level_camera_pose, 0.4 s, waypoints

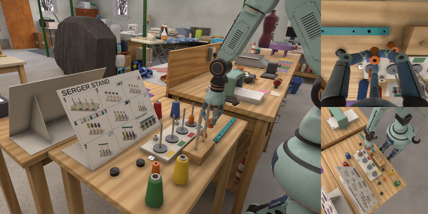R 258 425 828, -1 100 0, -91 -1 -42, 20, tips 0 -18 146, 16 9 146, -16 9 146. Camera 505, 2 41 91, 100 -5 0
R565606457499600500409499458020t500500500i500500500m500500500

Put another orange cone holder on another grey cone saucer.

R536577456500600500409500458005t500509495i487493493m513493493
